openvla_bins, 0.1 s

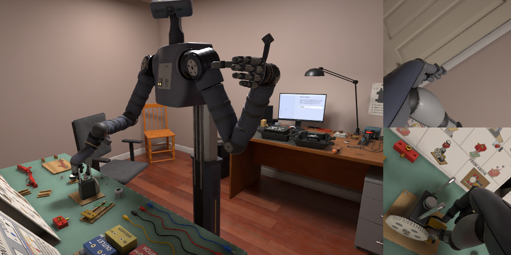R -481 223 1055, -1 96 26, -68 19 -71, 2, tips 15 34 124, 16 60 126, 6 44 74, -10 40 66, -21 39 59. L 82 -154 573, -95 1 -31, -30 -20 93, 96, tips 15 12 123, 21 -106 124, 4 -106 125, -13 -107 122, -28 -104 102. Base. Camera 1383, -2 -97 -23

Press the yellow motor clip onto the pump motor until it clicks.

129 130 128 127 127 127 0 128 129 128 128 127 128 128 128 128 128 128 128 128 128 128 128 128 128 128 128 128 255 128 128 128 128 128 128 128 128 128 128 128 128 128 128 128 128 128 128
